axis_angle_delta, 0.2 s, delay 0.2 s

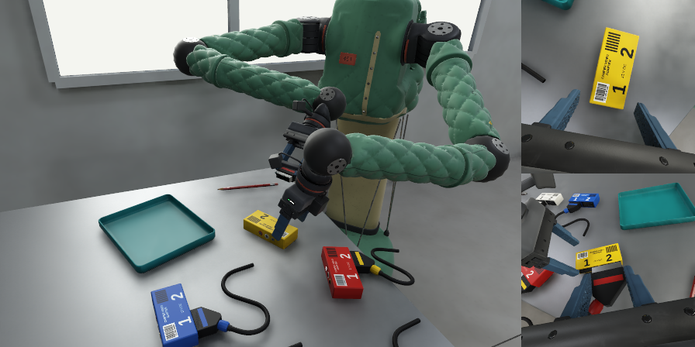R 818 33 118, 77 -15 -62, -19 -98 0, 46. L 938 97 52, -6 -34 -94, -98 18 0, 80. Camera 1555 357 524, -78 -43 -46, -49 87 2

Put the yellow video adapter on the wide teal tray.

right position: 0.0 0.0 0.1; gripper: 3.6
left position: -0.1 -0.2 -0.6; rotation: -0.27 -0.41 -0.87 0.1; gripper: 7.0
